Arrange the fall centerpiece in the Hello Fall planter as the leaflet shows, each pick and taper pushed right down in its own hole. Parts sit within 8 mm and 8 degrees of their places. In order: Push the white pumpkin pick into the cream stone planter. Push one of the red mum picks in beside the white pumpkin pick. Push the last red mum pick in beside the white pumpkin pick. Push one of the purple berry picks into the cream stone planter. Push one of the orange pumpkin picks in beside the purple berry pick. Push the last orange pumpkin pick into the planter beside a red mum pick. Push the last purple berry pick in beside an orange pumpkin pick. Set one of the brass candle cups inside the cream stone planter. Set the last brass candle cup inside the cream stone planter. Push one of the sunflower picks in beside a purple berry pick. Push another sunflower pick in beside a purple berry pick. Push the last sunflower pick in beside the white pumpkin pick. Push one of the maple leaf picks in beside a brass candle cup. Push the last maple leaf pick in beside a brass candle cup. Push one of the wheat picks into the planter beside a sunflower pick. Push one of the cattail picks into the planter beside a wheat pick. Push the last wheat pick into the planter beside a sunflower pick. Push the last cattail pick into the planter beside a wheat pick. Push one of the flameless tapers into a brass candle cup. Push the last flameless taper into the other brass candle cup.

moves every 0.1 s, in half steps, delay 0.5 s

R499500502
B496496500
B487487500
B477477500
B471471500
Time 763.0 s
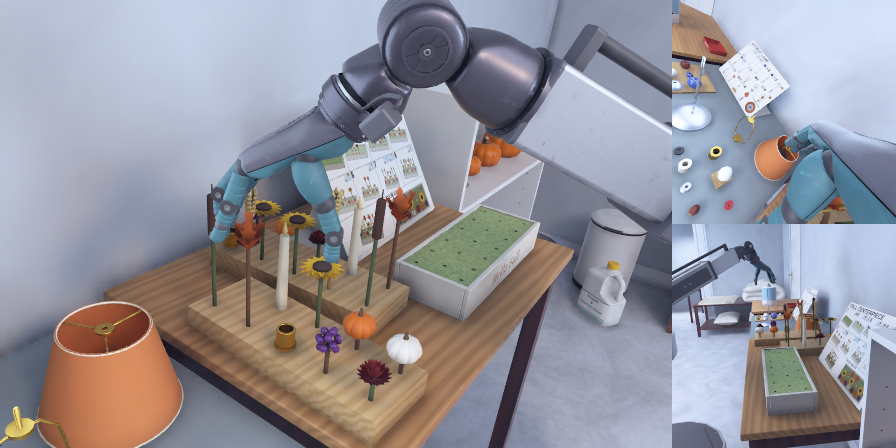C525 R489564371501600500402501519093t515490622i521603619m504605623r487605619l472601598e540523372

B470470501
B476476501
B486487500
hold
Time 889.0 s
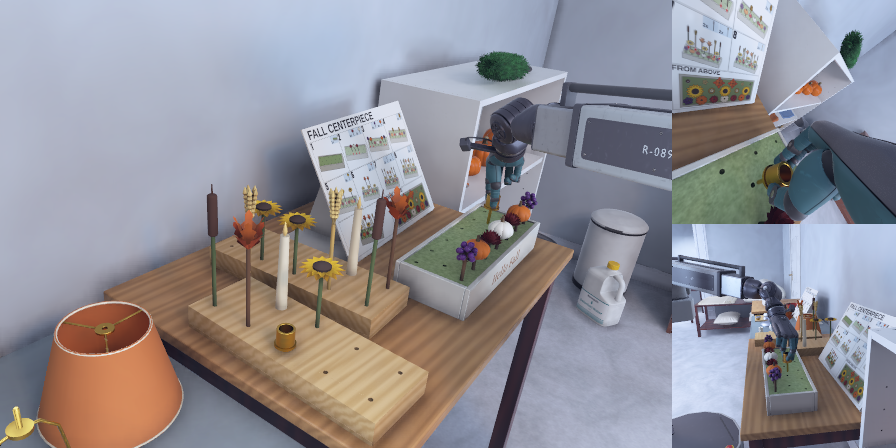C525 R594611533512599498520500598022t516527622i524564623m506565622r492529566l483530559e595557482

hold
hold
hold
hold
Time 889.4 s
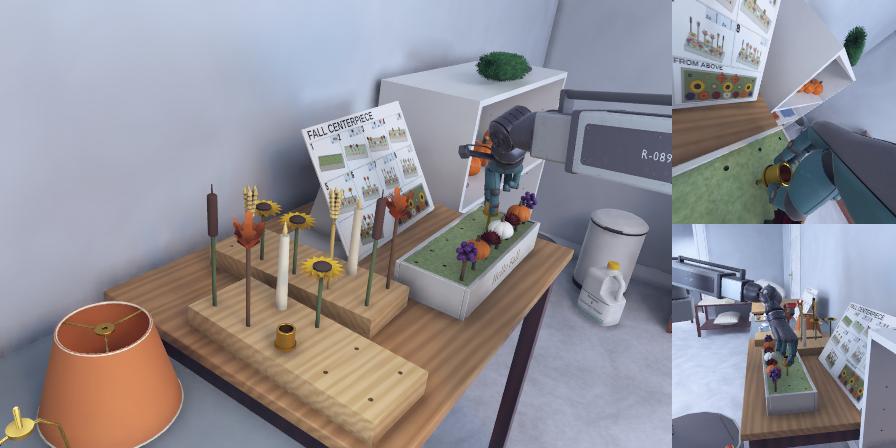C525 R594616532512599498520500598022t516527622i524564623m506565622r492529566l483530559e595561482

R500514500
R500528500
R498534501
R498532501
R497520499
hold
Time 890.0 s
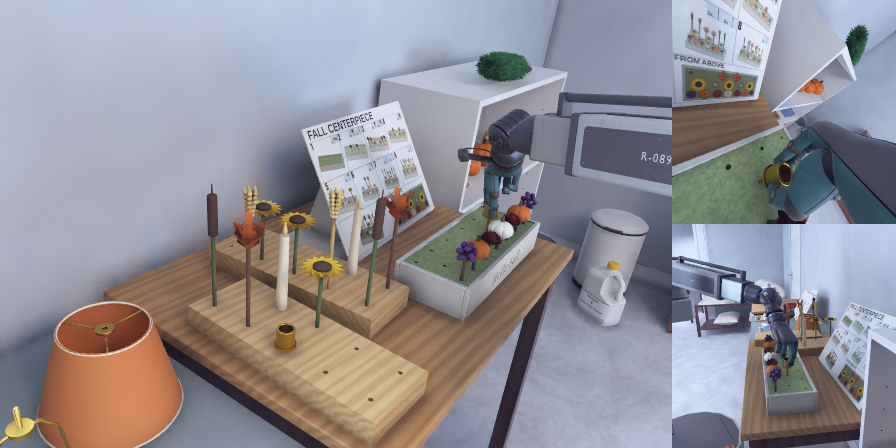C525 R594617532512599498520500598022t516527622i524564623m506565622r492529566l483530559e595562482

hold
hold
R500502500t501505499i499497500m500499500r500500499l501500500
Rt500499500i500501500m500501500r500500499l500500499
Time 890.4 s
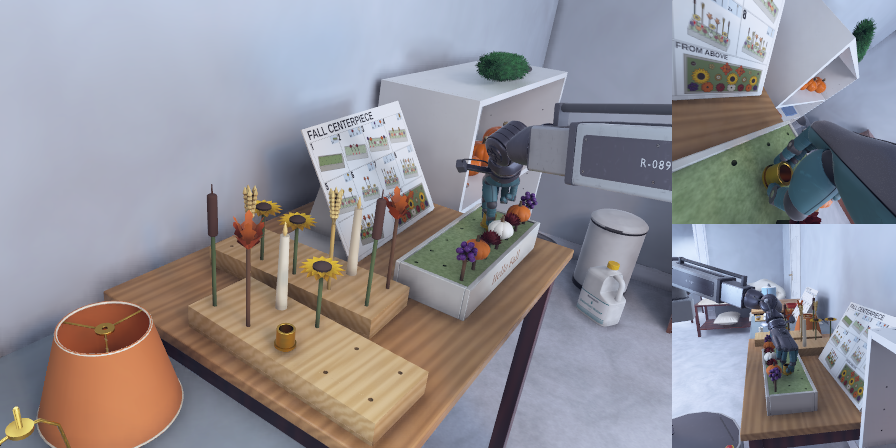C525 R595624532512599498520500598022t516528622i524564623m506565622r492529566l483530559e595567482

Rr499500500l500500501
R497502499m500501500r499500500l500500501
Rt500499500i500501500m500501500r500500501
Rm500502500r501500500l501500500
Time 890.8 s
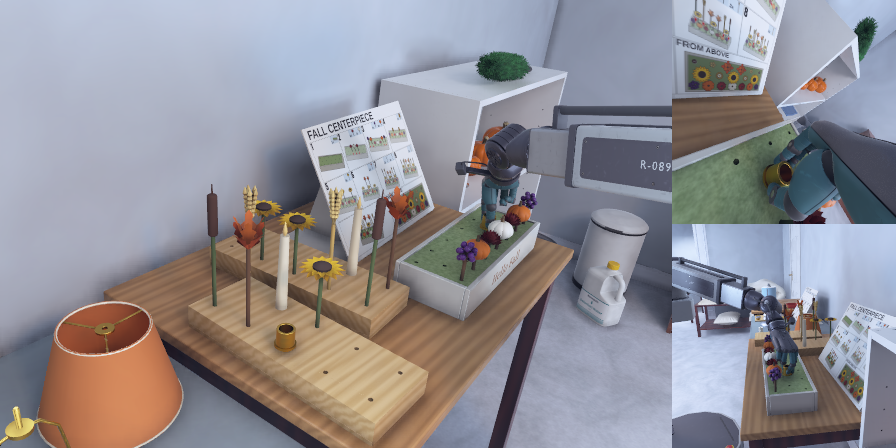C525 R595624532512599498520500598022t515527622i524564623m506565623r492529566l483530559e595567482

Rt500495500i500506500m500505500l501500501
Rt500493500i500510500m500508500r500500503l501500504
Rt500495500m500506500r499500505l500501508
Rt500498500i499504499r499500505
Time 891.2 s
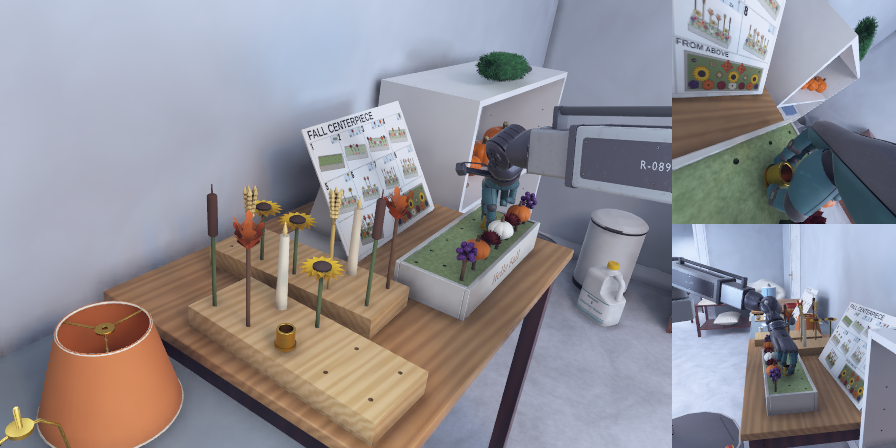C525 R595624532512599498520500598025t515526622i524566623m507567623r492529567l482530559e595567482

Rr499500504l500501505
Rr500501503l500501504
Rr500501503
Rr500501502
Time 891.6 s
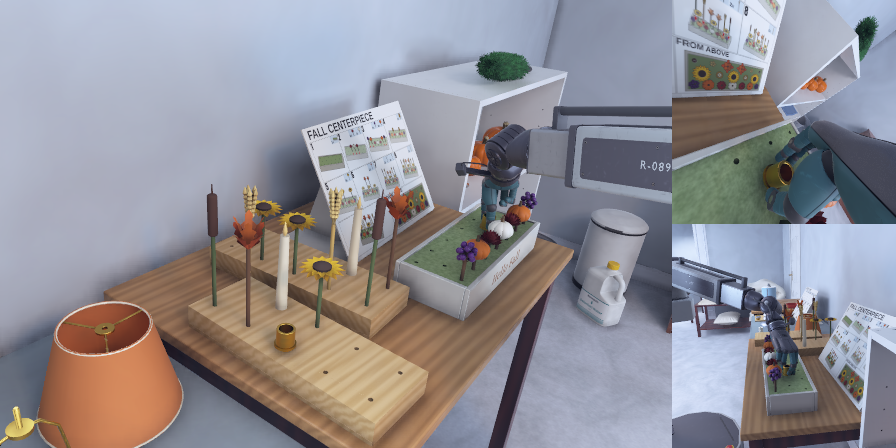C525 R595624532512599498520500598039t515520622i524574624m507574623r492529570l483530563e595567482

Rr500501502l500501502
Rl500501502
hold
R498486501
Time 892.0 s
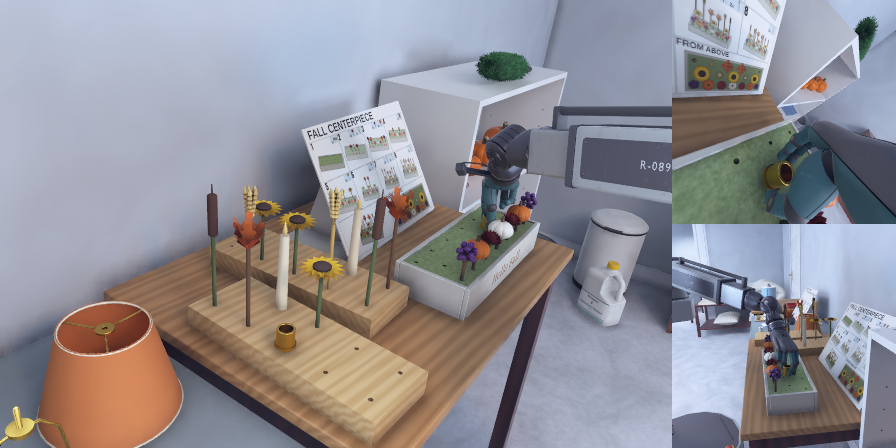C525 R595624532512599498520500598040t515520622i523575623m507575623r492530576l482531568e595567482

R498464501
R499440498
R499424498
R497426499
R497442499
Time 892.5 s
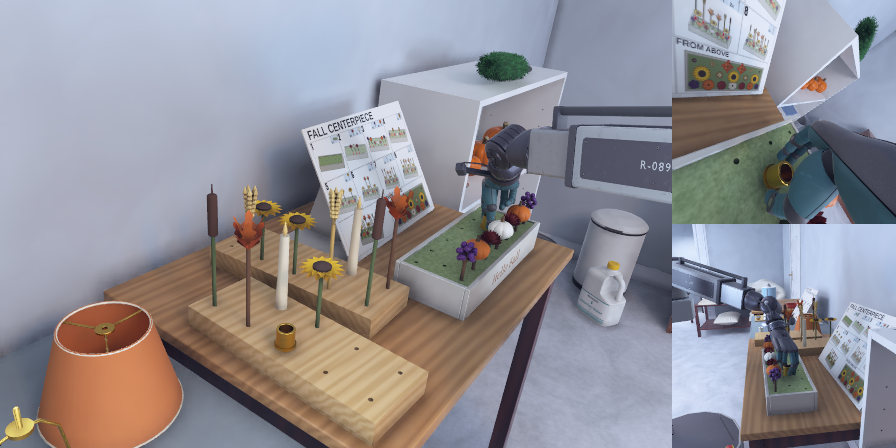C525 R595624532512599498520500598040t515520622i523575623m507575623r492531578l482532570e595567482

R497462499
R498482501
hold
hold
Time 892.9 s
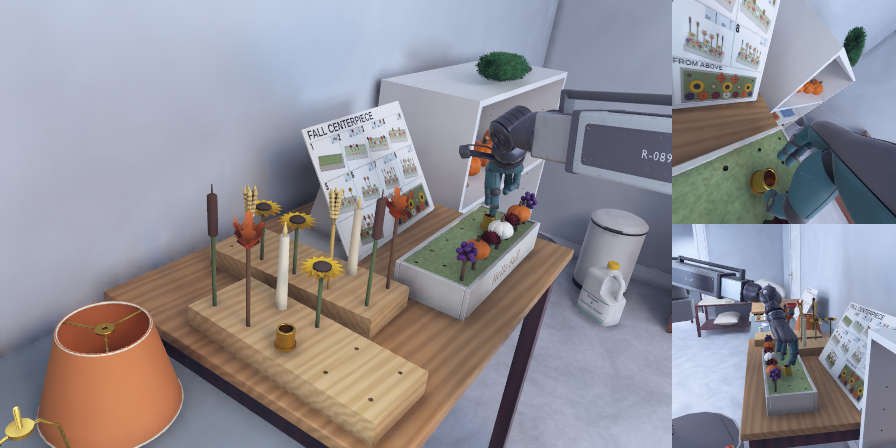C525 R595611532512599498519500598040t515520622i523575623m507575623r492531578l482532570e595555482

hold
B497503500
B489509500
B480515500
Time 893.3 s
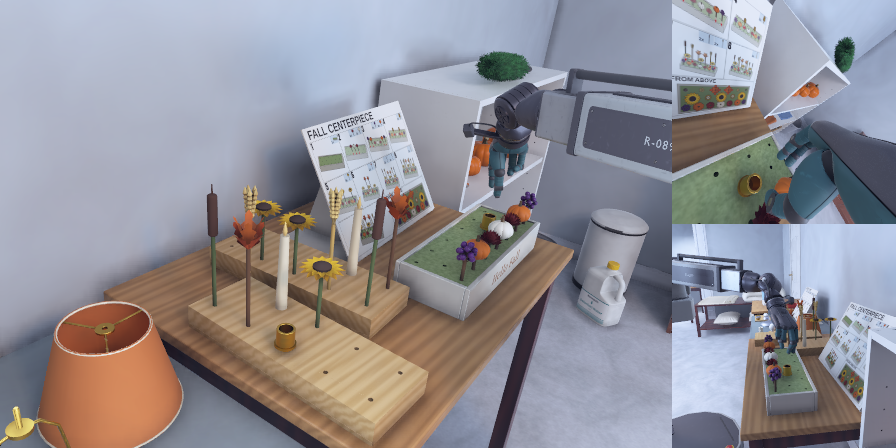C525 R595604532512599498519500598040t515520622i523575623m507575623r492531578l482532570e595551482

B477516500
B484511500
hold
hold
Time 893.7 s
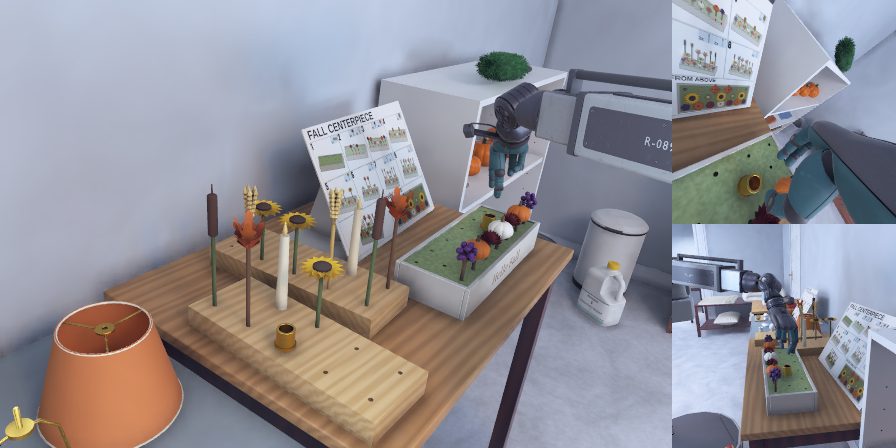C525 R596605531512599498520500598040t515520622i523575623m507575623r492531578l482532570e596551480

hold
hold
hold
R499498498
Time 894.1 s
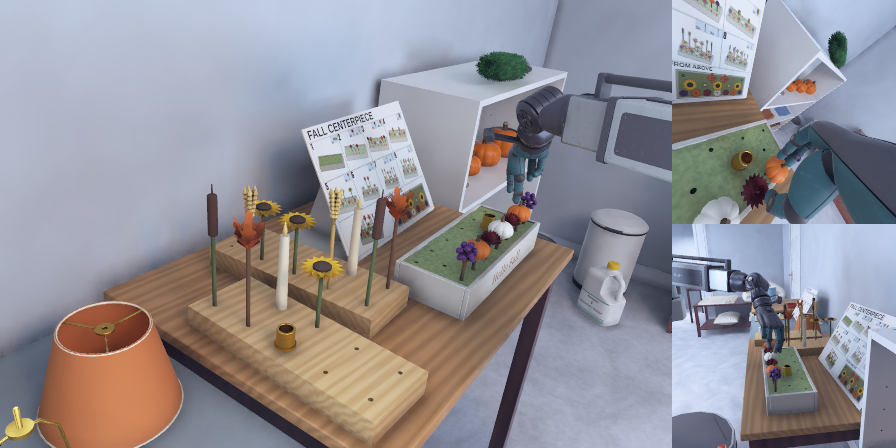C525 R602604524511599498519500598040t515520622i523575623m507575623r492531578l482532570e602551474

hold
hold
R495478498
R488456495t500499500i500501500m500501500
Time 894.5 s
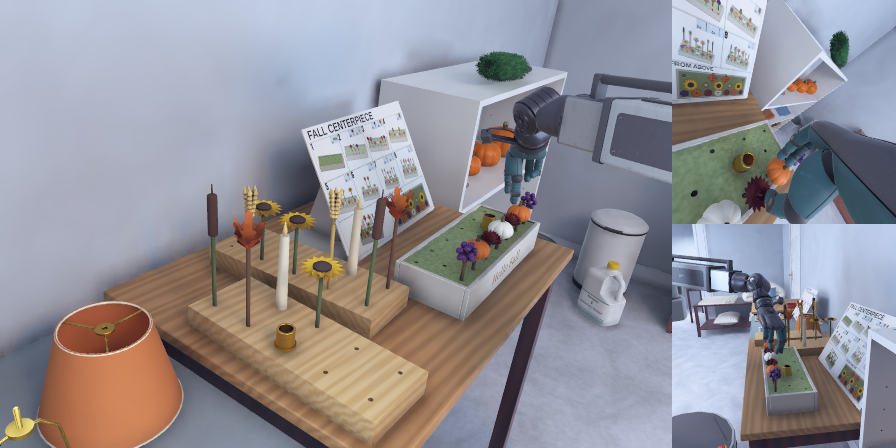C525 R602604525512599498520500598040t515520622i523575623m507575623r492531578l482532570e602551474

R470450481
R452456471500496500500
R446470469501484497500
R446480469503470496500
R434484462504464496500
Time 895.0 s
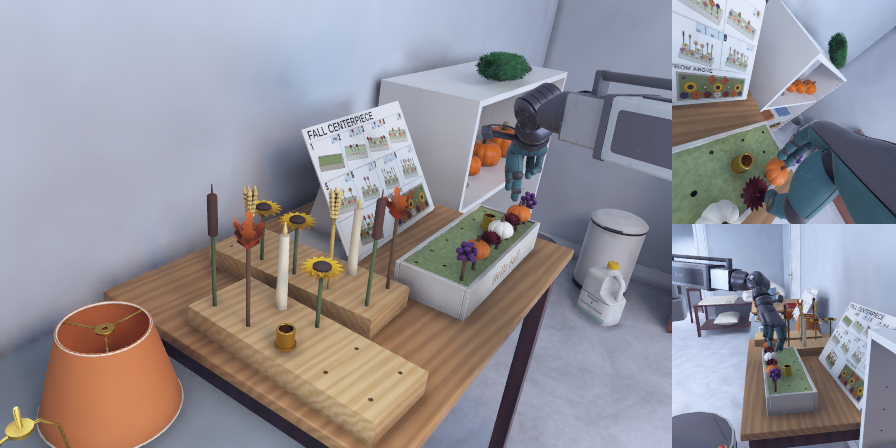C525 R601600524512599498520500598041t515520622i523575623m507575623r492531578l482532570e601547474

R417480450504462496500
R404478443503462496500
R401478442503464496500
R401480442503464496500
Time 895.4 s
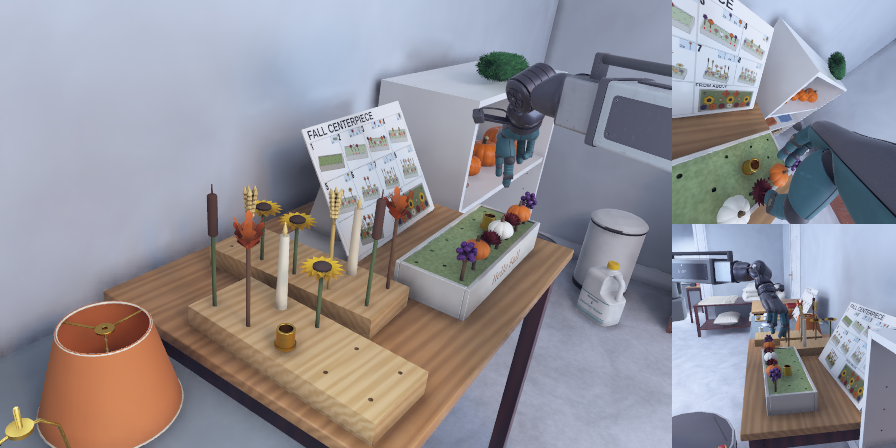C525 R592593519513599500512499599042t515519622i523576623m507576623r492531578l482532570e596542469

R400480441503462496500
R399480442503462496500
R400478443503464496500
R401478442504464498500
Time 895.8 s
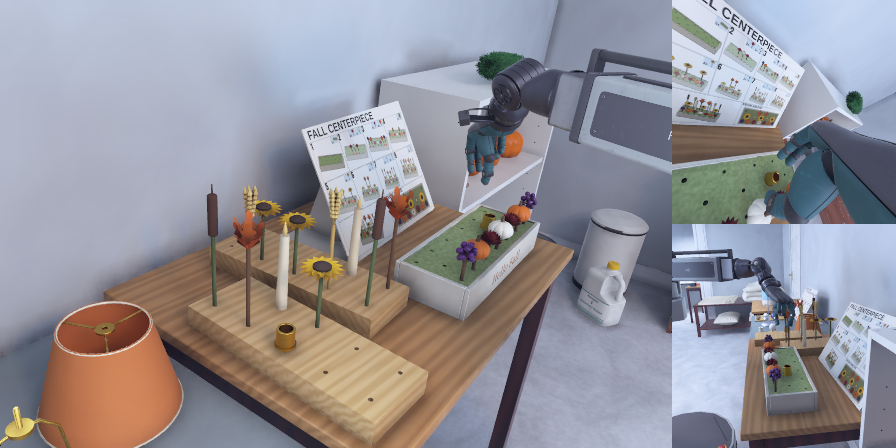C525 R572588508516598507481496598042t515519622i523576623m507576623r492531578l482532570e586539455

R400480441504462498500
R400480441503462496500
R399480442503462496500
R404480443501462497500
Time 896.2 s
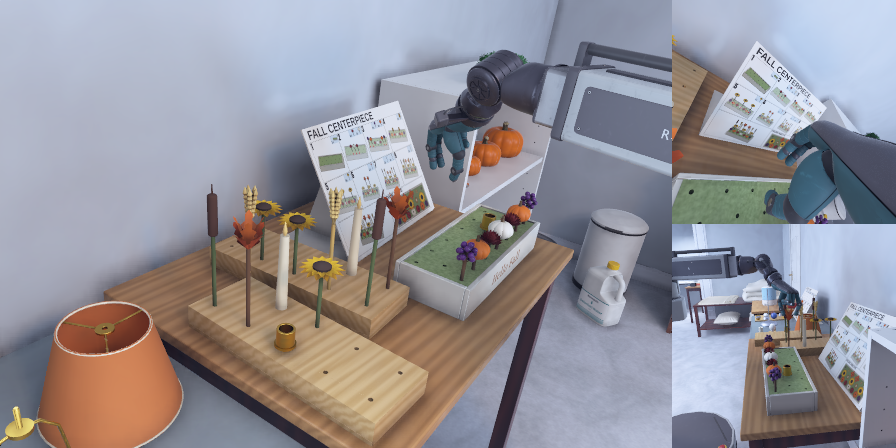C525 R552584496517598515456494590042t515519622i523576623m507576623r492531578l482532570e575536445

R411480444501462497500
R420482444503462496500
R430484446503462496500
R433484440503462496500
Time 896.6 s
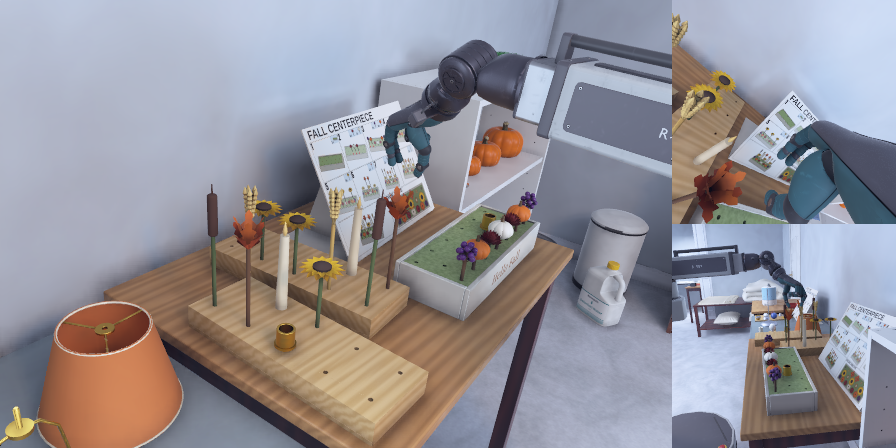C525 R531579483515596522433493574042t515519622i523576623m507576623r492531578l482532570e564533437

R437482433503464496500
R438482422501468497500
R441482411501470497500
R448480401503468496500
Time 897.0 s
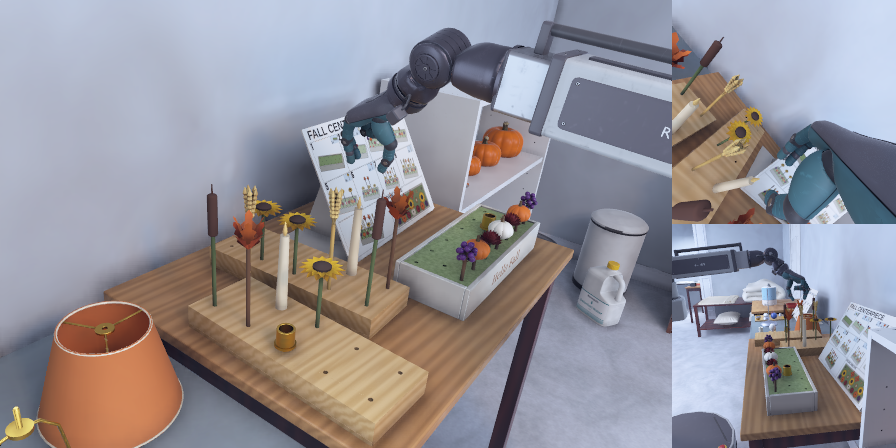C525 R516575473512596527417494556042t515519622i523576623m507576623r492531578l482532570e556530432

R454480396503466496500
R462484394501464497500
R469488395501464497500
R476498409503466496500
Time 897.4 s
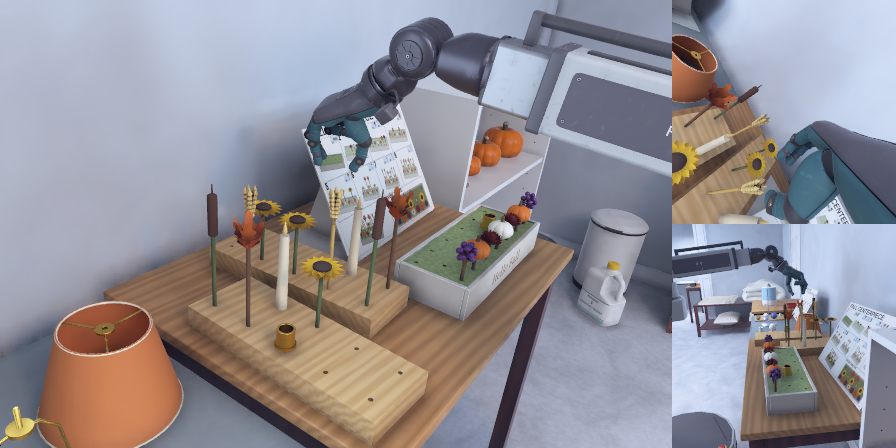C525 R502571455507595532405496531042t515519622i523576623m507576623r492531578l482532570e548526421

R482512429501474497500
R488534454499484498500
R494552479
R497572495
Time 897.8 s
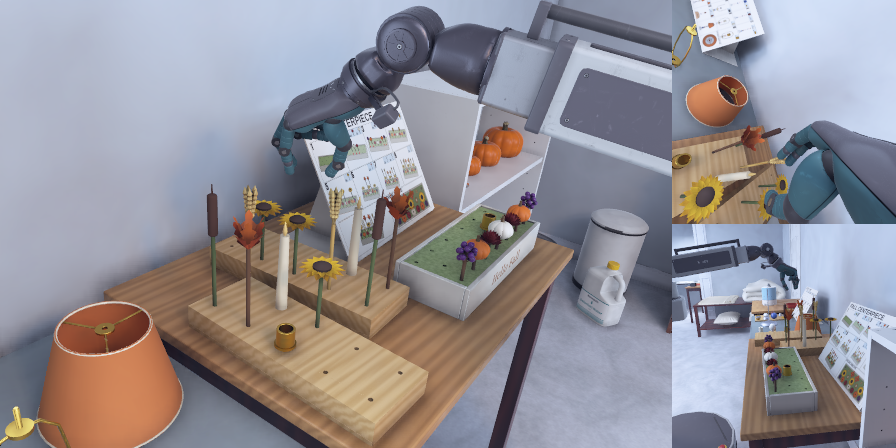C525 R493567433501594535400498506042t515519622i523576623m507576623r492531578l482532570e544523407

R497584499
R498594501
R498592501
R499592503
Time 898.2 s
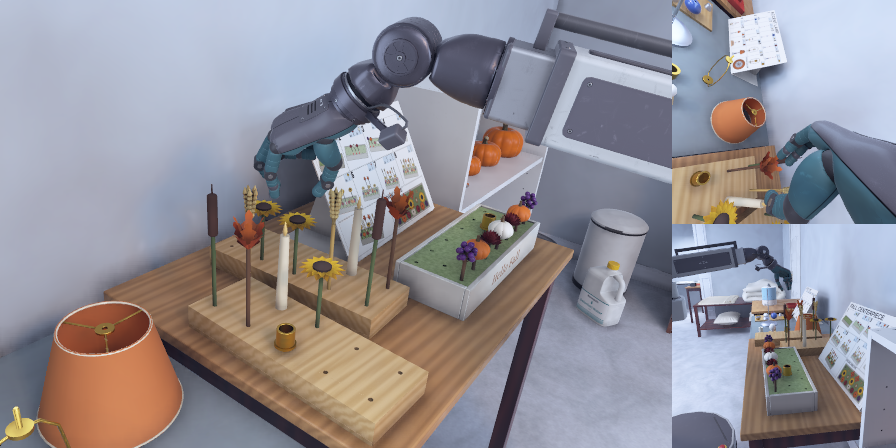C525 R491573422497593536400500493042t515519622i523576623m507576623r492531578l482532570e543528401

R498594501
R500594500
R500588500
R498572501
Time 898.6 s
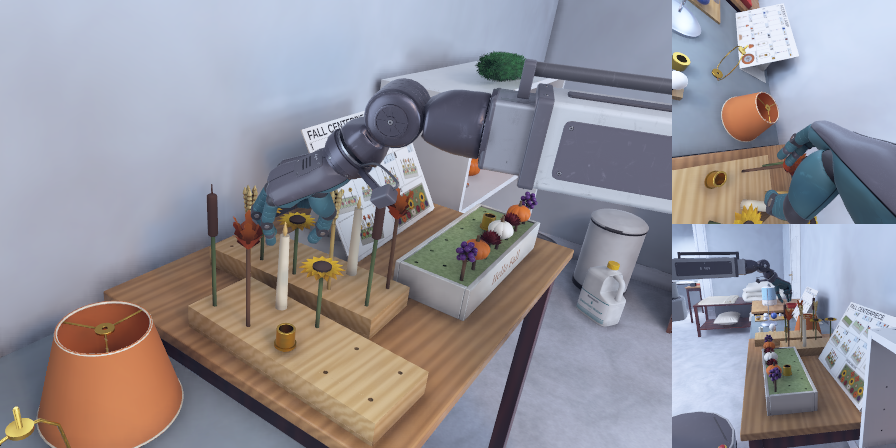C525 R491592422497593536400500493042t515519622i523576623m507576623r492531578l482532570e543543401

R498556501
R500532500
hold
hold
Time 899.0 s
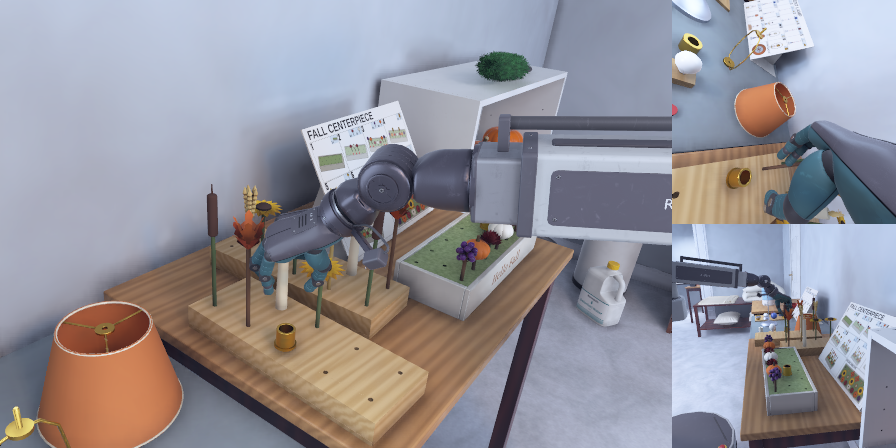C525 R491609422497593536400500493042t515519622i523576623m507576623r492531578l482532570e543555401

hold
hold
hold
hold
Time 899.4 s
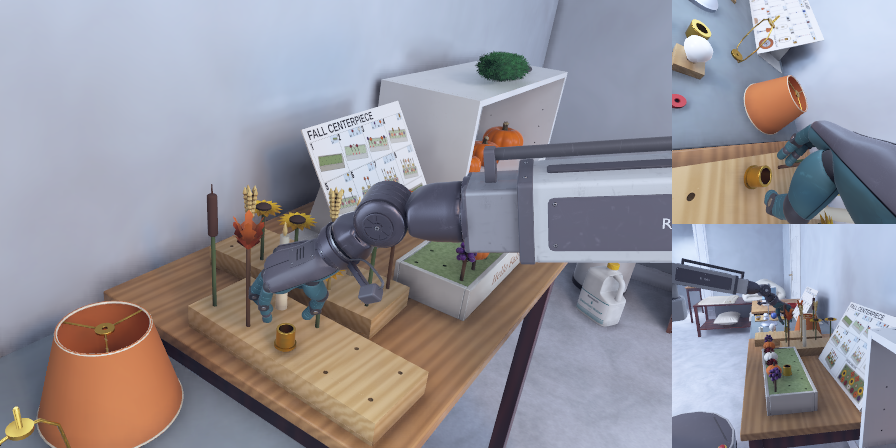C525 R491619421497593536400500493042t515519622i523576623m507576623r492531578l482532570e543565401

R499502503
R500502504
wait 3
R498522501
R496544500t500502500i500499500m500499500
R496550500t500501500
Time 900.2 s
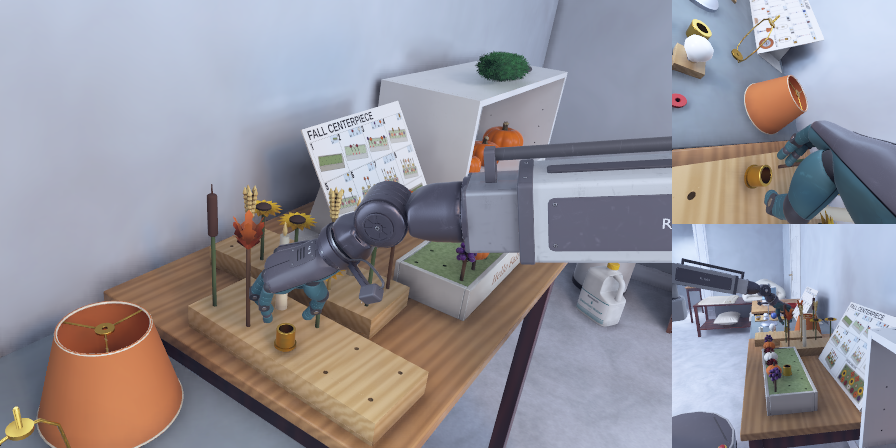C525 R491619422497593536400500493042t515519622i523576623m507576623r492531578l482532570e543565401

R498540501t500505499i500498500m500498500r500500498l501500499
R498522501t500501500i500499500m500499500r500500499l500500501
Ri500501500l500500501
Rt500504500i500498500m500498500r500500499l501500500
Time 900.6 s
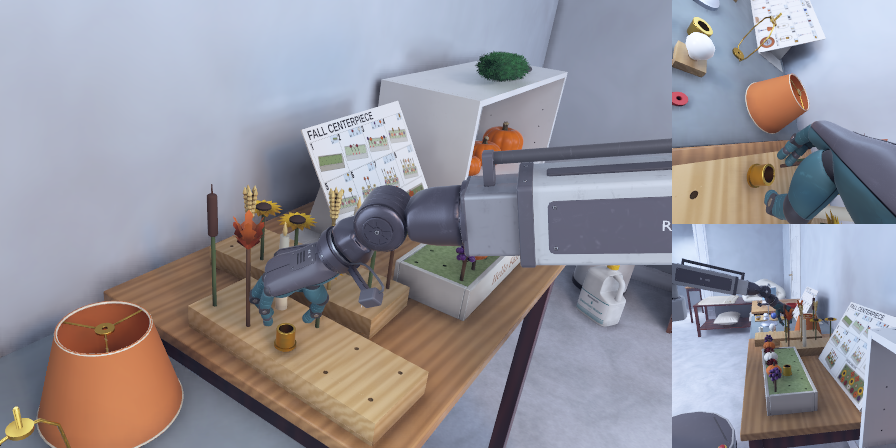C525 R491624422497593536400500493042t515519622i523576623m507576623r492531578l482532570e542568402

R501500502t500500501i500499500m500499500r499500500l501500500
Rt500503500i500496500m500496500
Rt500505500i500494500m500493500
R498500501t500509500i500491500m500491500
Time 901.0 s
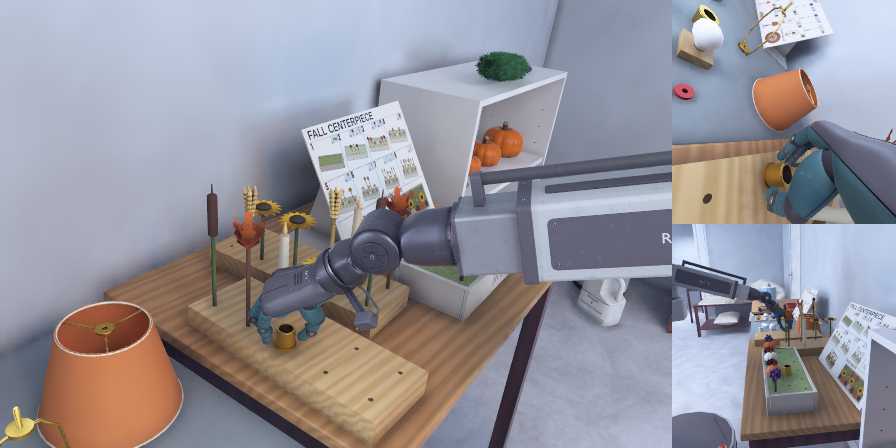C525 R491629422497593536400500493038t515521622i523575623m507574623r492531578l482532570e542573402

Rt500504500i500491500m500496500
Rt500499500i500497500m499500500
Rt500505498i500500499m500498499r500500499
Rt501509497i500499499m500497499r501499496l501500497
Rt501506498i500500499m500498499l502499496
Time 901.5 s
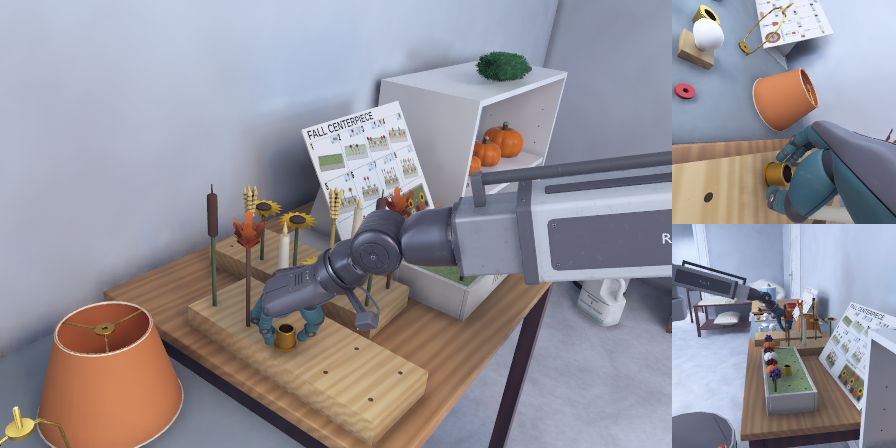C525 R491629422497593536400500493027t515526622i523569623m507568623r491531578l482532570e542573402

Rt500506499i499497499m500496499r500499496
Ri499496499r500499496l501500497
Rr500499496
Rr500499496l501500498
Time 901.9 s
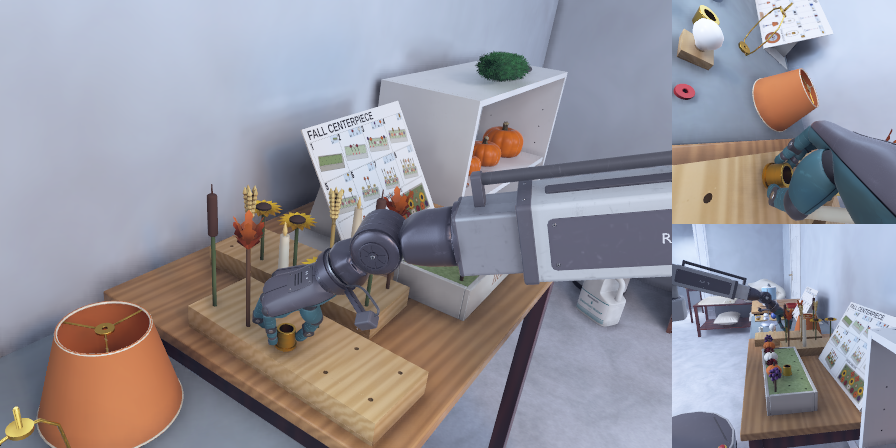C525 R491629422497593536400500493024t515528622i524567623m506566623r491531578l482532570e542573402

R498496501t501507498i500497500r500499496l501500498
R498474501l501500498
R500448500r500500497
R500424500i499496499
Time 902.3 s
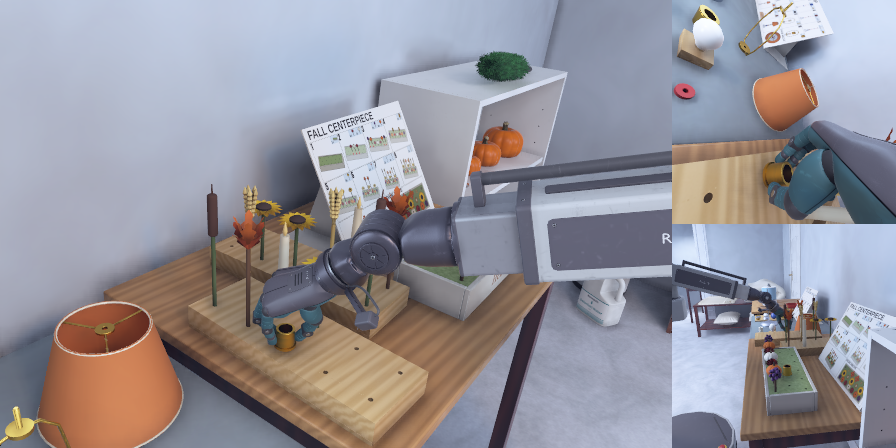C525 R491629422497593536400500493023t515528622i524567623m506566623r492530573l483531565e542573402

R498412501m500496499r500500497
R499406503t500508498l501500499
R501406502r500500497
R501408502l501500499
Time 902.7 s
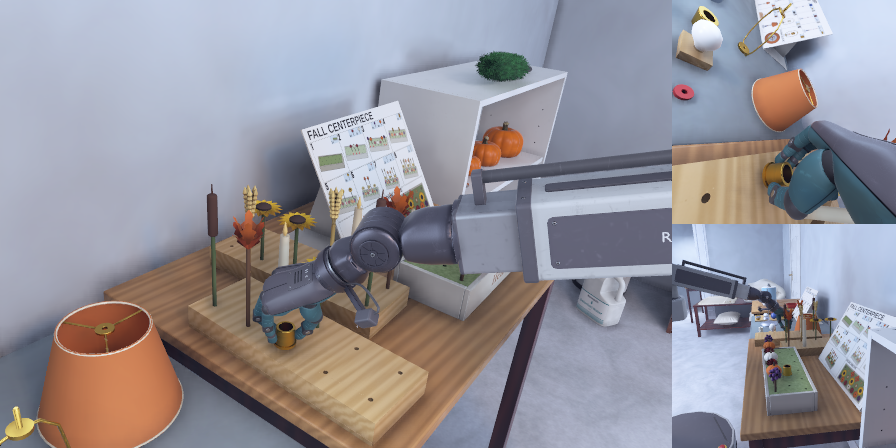C525 R491626422497593536400500493023t516528622i524567623m506566623r492529570l483531562e542568401

R498408501r499500497
R496408502
R498408501
R499412503
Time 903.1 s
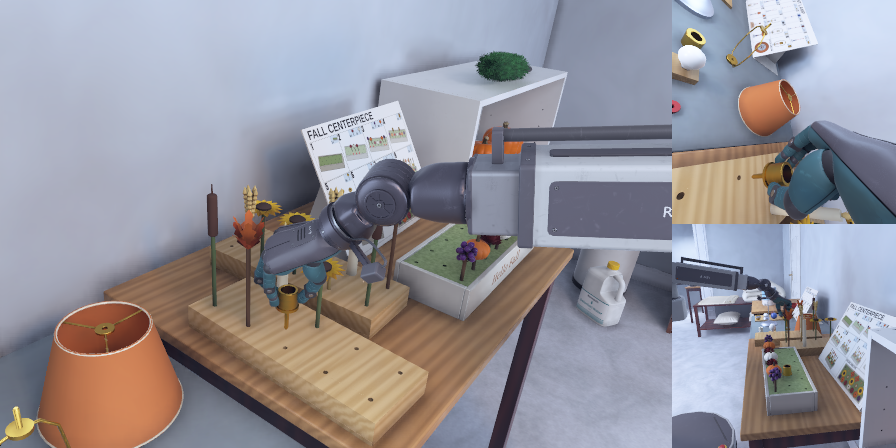C525 R491607422497593536400500493023t516528622i524566623m506566623r492529568l483531561e543553401

R500420504
R505438515500504500500
R514454529500510500500
R522470543500522500500
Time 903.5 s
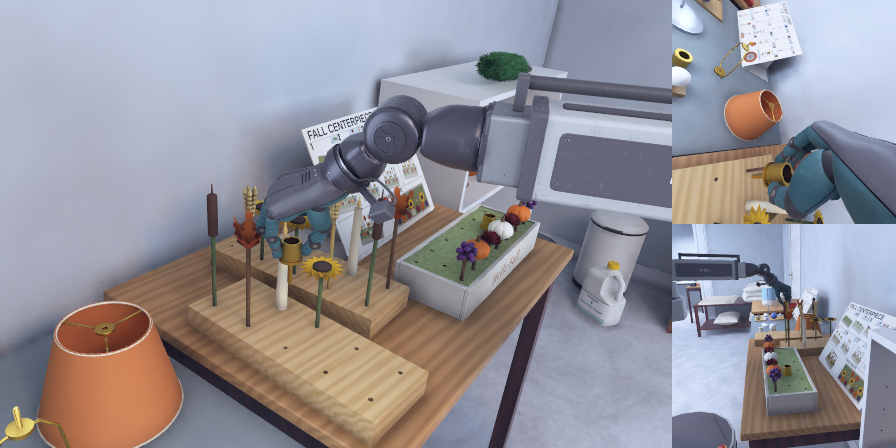C525 R491590422497593536400500493023t515528622i524567623m506566623r492529566l483531559e543541401

R528482555500532500500
R532488562500538500500
R537494569500540500500
R539498572502540499500
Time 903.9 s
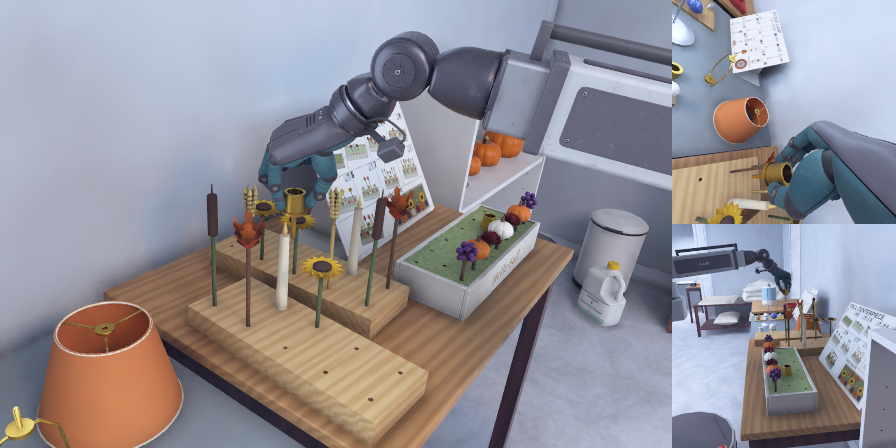C525 R492572423498593536400500495023t515528622i524567623m506566623r492529566l483531559e544525403

R538498570502538499500t501508498m499495498l501500500
R539498572502540499500
R542498573502540499500
R542500570499540498500
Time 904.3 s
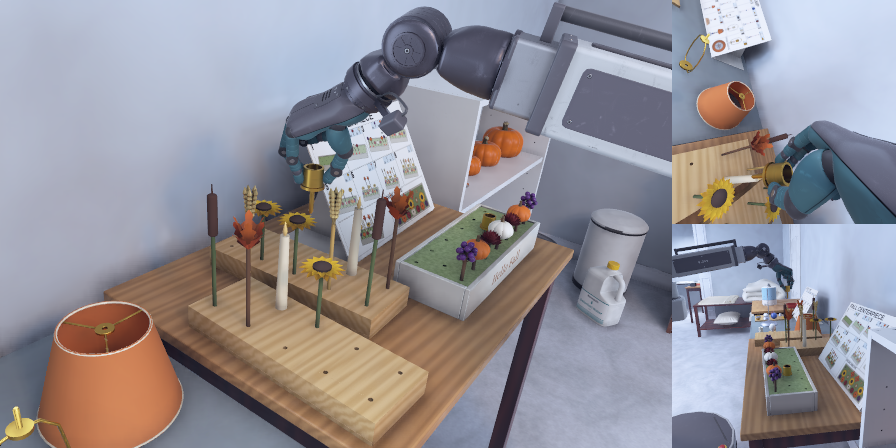C525 R498568435506594535402499518023t515528622i524567623m507566623r492529566l483531559e547523407

R543500568499540498500
R546500564502540499500
R549498565502540499500
R550498562502540499500
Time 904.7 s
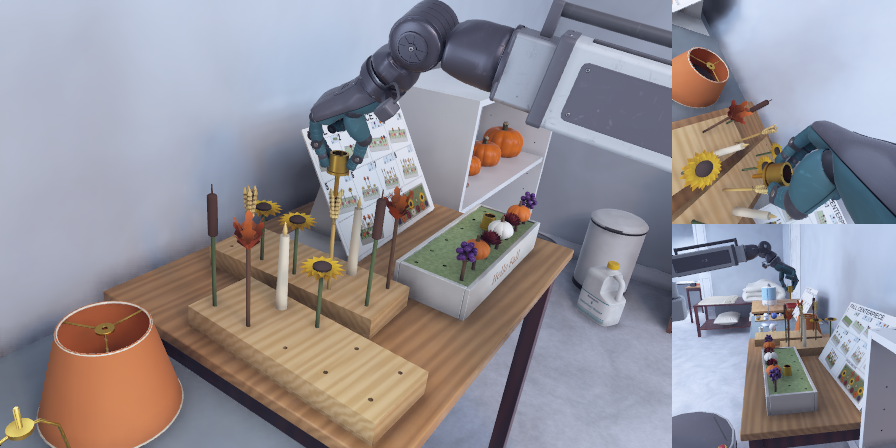C525 R506567448514594532409499541023t516528622i524566623m506565623r492529566l483531559e548523412

R553500561502540499500
R556500557501540497500
R558500556499540498500
R559498555500540500500
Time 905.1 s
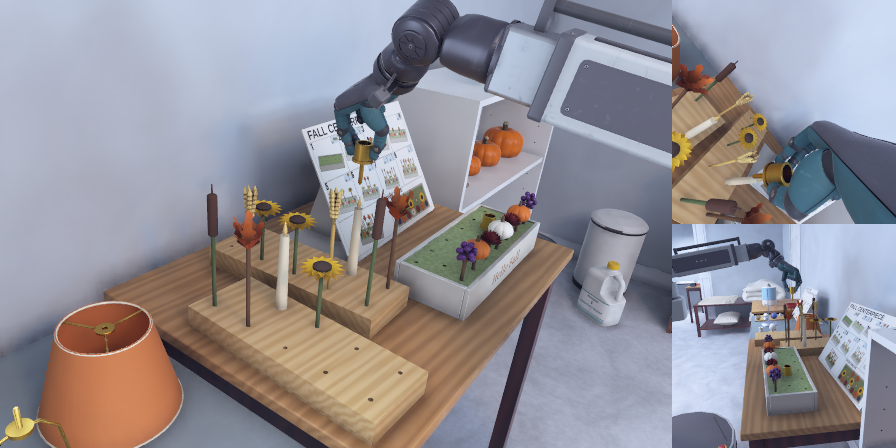C525 R516567462523594526425500566022t516528622i523566623m506565623r492529566l483531559e549522420

R562498552502538499500
R565498548501540497500t499508498
R566500547501540497500
R568500546502540499500
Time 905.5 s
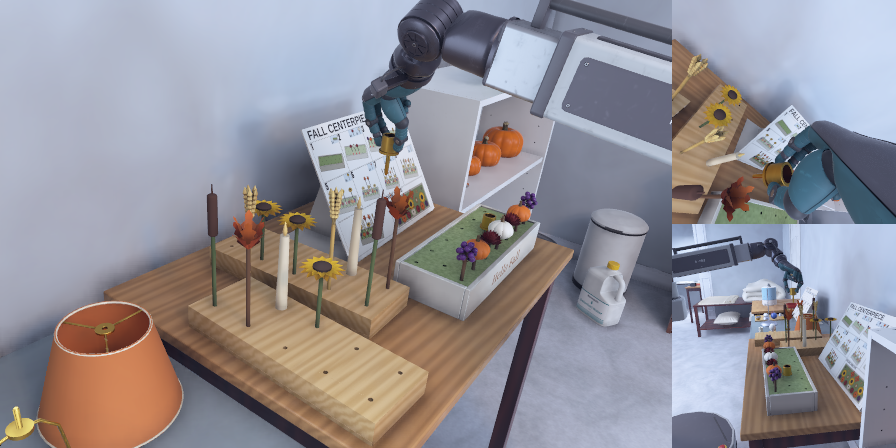C525 R529566476531594518450500586022t516528622i523566623m506565623r492529566l483531559e552521431

R568498546500540500500
R569498543499540498500
R568500542501538497500
R563504540501538497500
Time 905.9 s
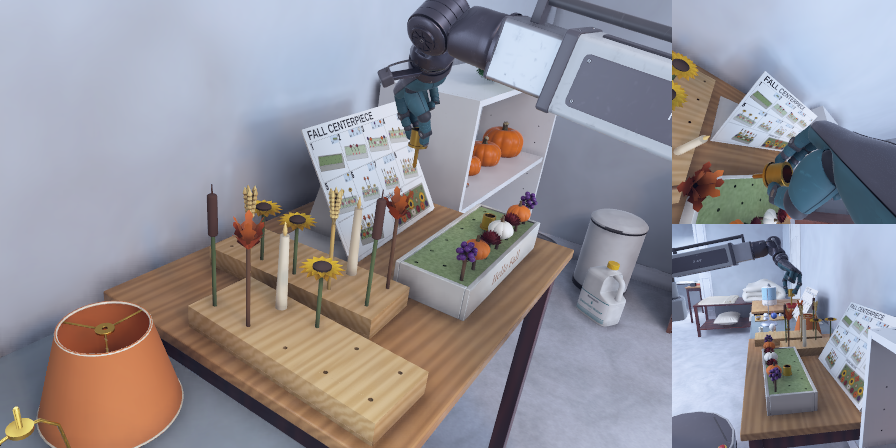C525 R543565486534594508476500597022t515528622i523566623m506565623r492529566l483531559e555521440

R557510538499538498500
R550518533499530498500
R540526527502522499500
R526544516502512499500
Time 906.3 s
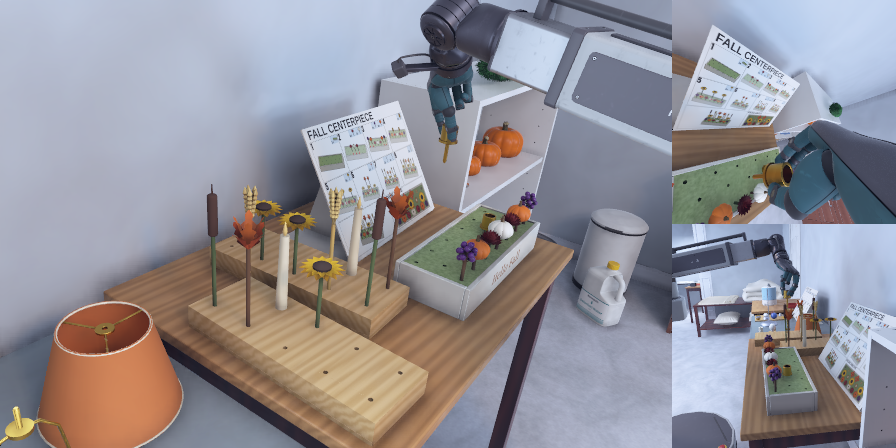C525 R556565494535594499501500600023t515528622i523566623m506565623r492529566l483531559e559520448

R510562506
R501578502
R496590502
R496594500
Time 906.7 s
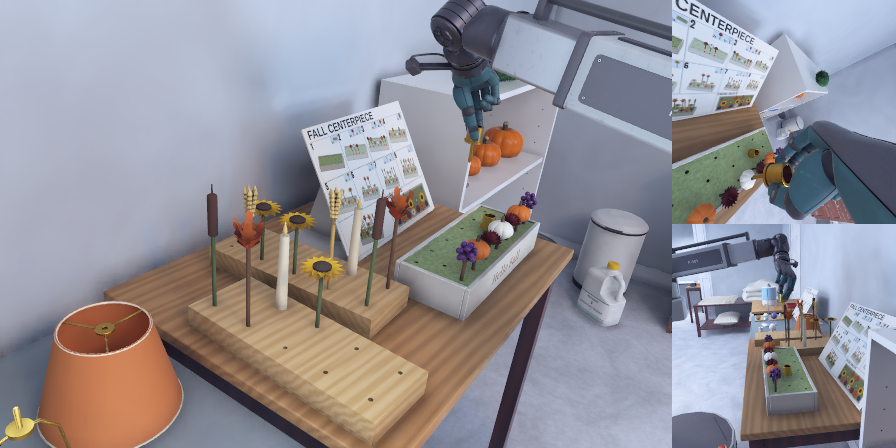C525 R570568502534593490528500596023t515528622i523566623m506565623r492529566l483531559e565523460

R497592499
R497592499
R498588501
R498574501
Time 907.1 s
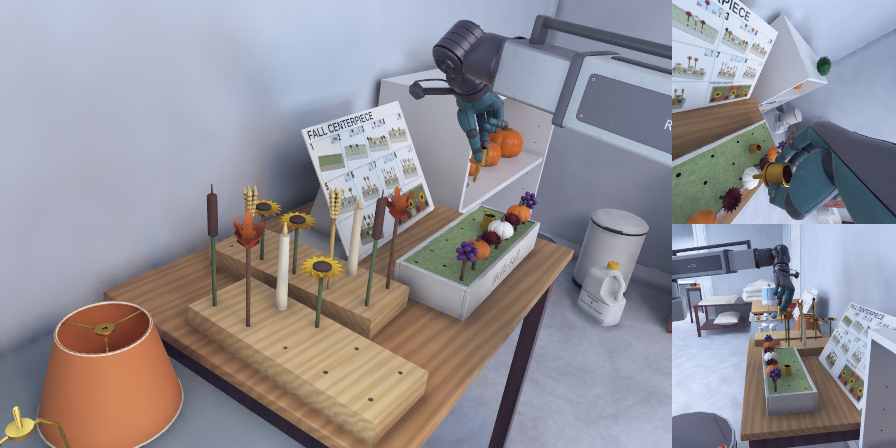C525 R573582503534593489532500595023t515528622i523566623m506565623r492529566l483531559e565536462

R497554499
R497528499
R497510499
hold
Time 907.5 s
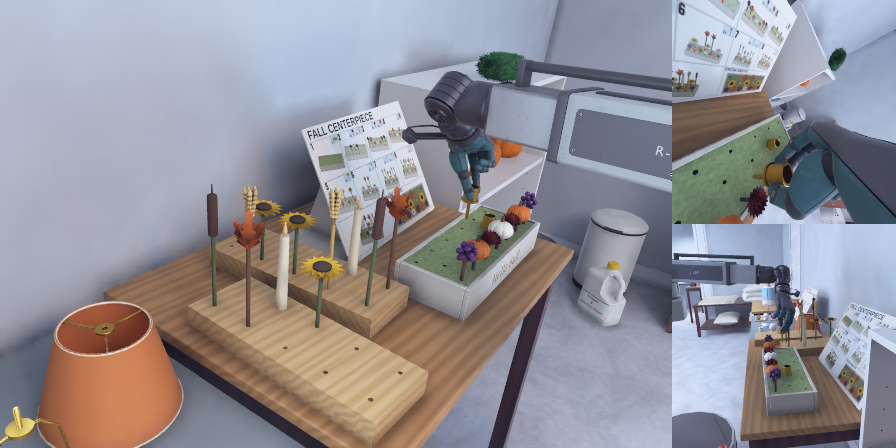C525 R572602503534593489532500595023t515528622i523566623m506565623r492529566l483531559e565553462

hold
hold
hold
R497508495
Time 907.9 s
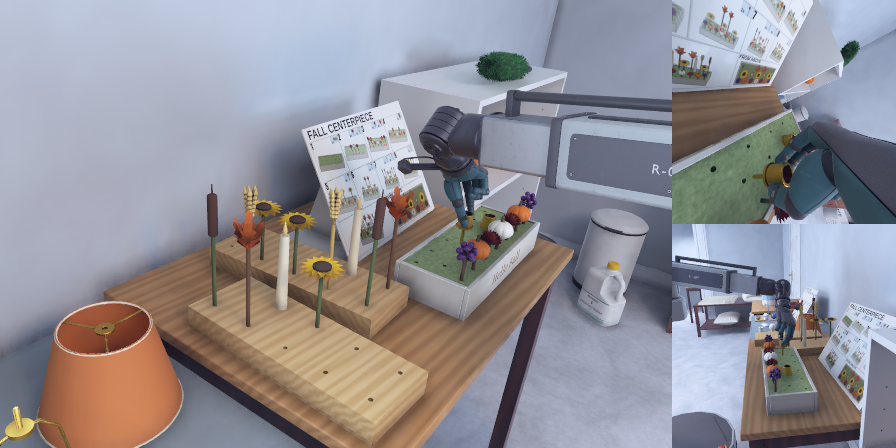C525 R572611503534593489532500595023t515528622i523566623m506565623r492529566l483531559e565559462

R497516490
R498518492
R498518496
R497516499
R497514499
hold
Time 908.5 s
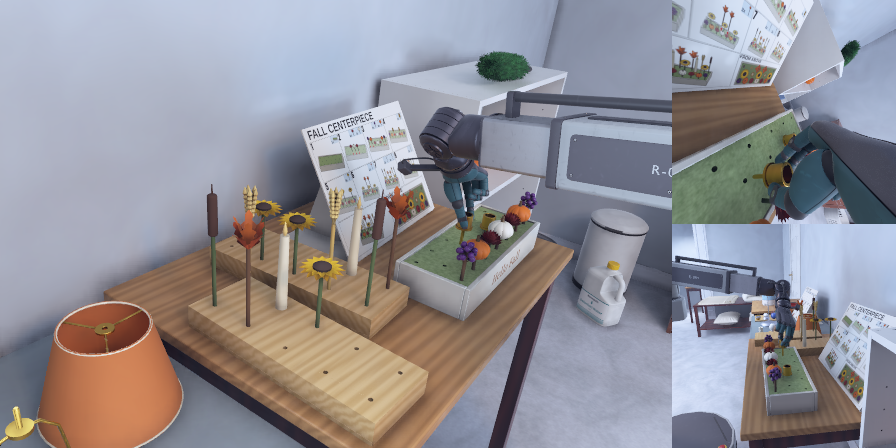C525 R572613503534593489532500595023t515528622i523566623m506565623r492529566l483531559e565560461

R498502501
hold
hold
hold
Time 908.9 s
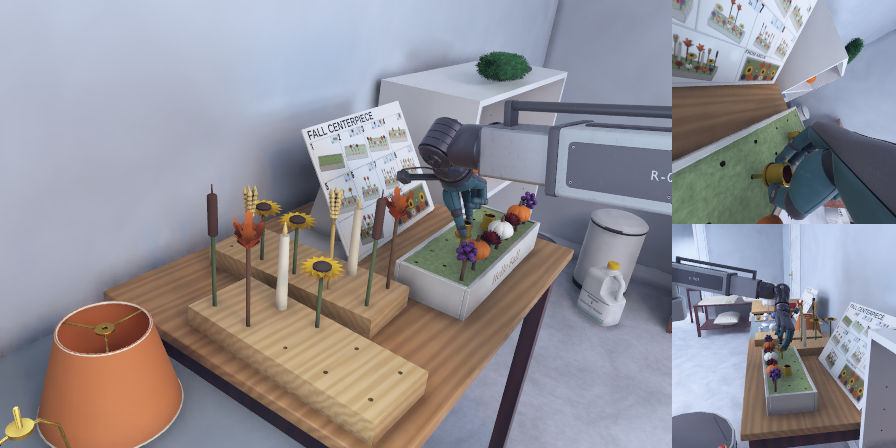C525 R572616502534593489532500595023t515528622i523566623m506565623r492529566l483531559e565563460

R497514499
R497528499
R497534499
R497532499
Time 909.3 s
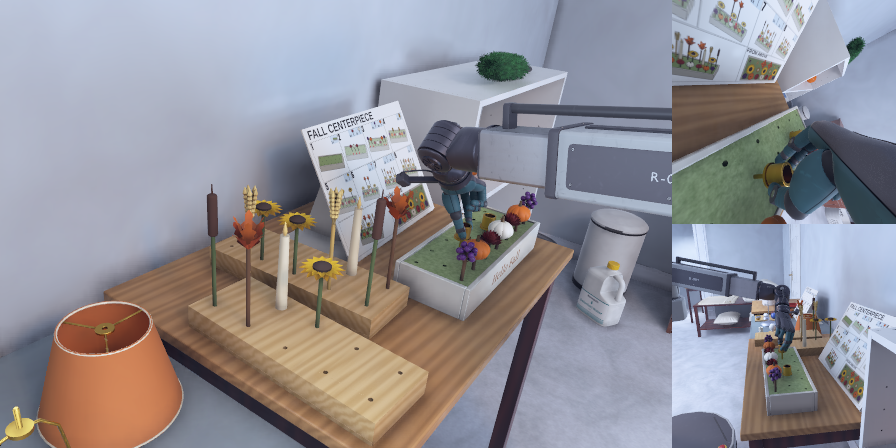C525 R572617502534593489532500595023t515528622i523566623m506565623r492529566l483531559e565563461

R498520501
hold
hold
hold
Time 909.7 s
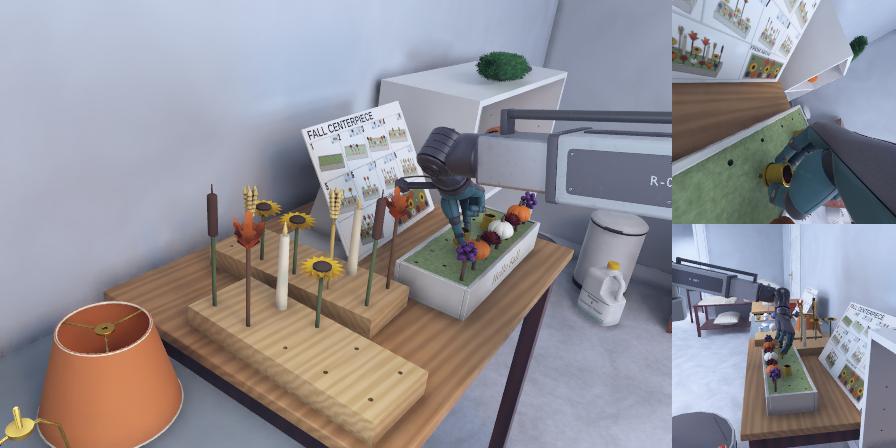C525 R572622502534593489532500595023t515528622i523566623m506565623r492529566l483531559e565567461

Rt501504499i500498500m500498500r500500499
Rt500499500i500499500m500499500r500499500l499500500
Ri500501500m500501500r499500500l499500500
Rr500501500l501500500
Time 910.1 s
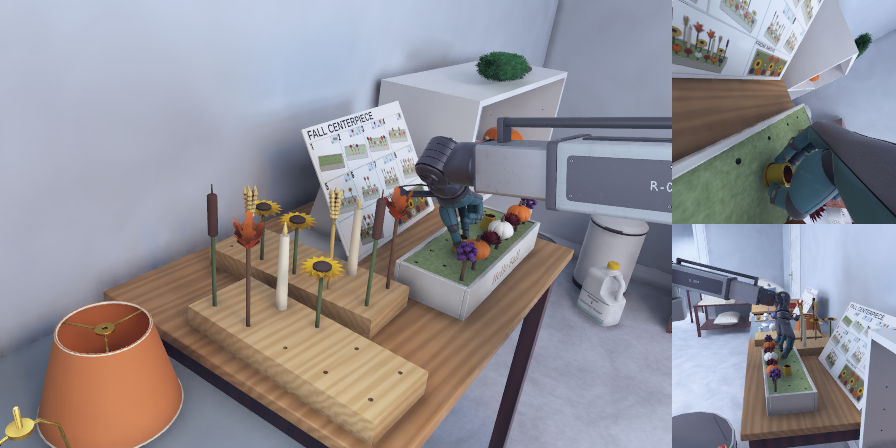C525 R572624502534593489532500595022t514528622i523566623m505565623r492529566l483531559e565569461

R497502499t500499500i500502500m500501500r500501500l501500500
Ri500502500m500502500
Rt500495500i500505500m500505500l500500501
Rt501494500i500507500m500508500r500500503l500501504
Ri500505500l500501505
Rm501503500r500500503l500501506
Rr500501503l500501508
